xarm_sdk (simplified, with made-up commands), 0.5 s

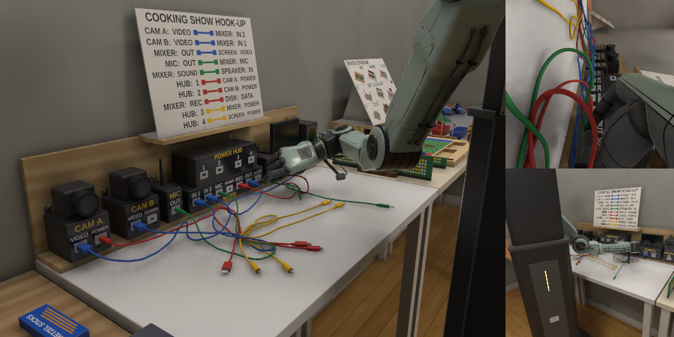R 159 -618 48, 56 -60 -57, 81 54 23, 0, tips 22 45 129, 24 66 132, 8 55 75, -14 52 66. Base. Camera 624 500 426, -33 -90 -27, -94 35 -1
arm.set_servo_cartesian([159.1, -618.2, 47.5, 157.6, 51.9, 105.6])
arm.set_gripper_position(0)
arm.move_thumb(22.4, 44.8, 129.3)
arm.move_index(24.5, 66.1, 131.7)
arm.move_middle(8.2, 54.7, 75.0)
arm.move_ring(-13.7, 52.5, 66.4)
base.move(0.0, 0.0, 0.0)

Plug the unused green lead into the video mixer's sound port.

arm.set_servo_cartesian([161.7, -623.4, 48.6, 158.3, 51.0, 108.4])
arm.move_thumb(24.7, 57.0, 122.2)
arm.move_index(26.5, 54.2, 124.8)
arm.move_middle(8.2, 54.7, 75.2)
arm.move_ring(-13.7, 51.5, 67.4)
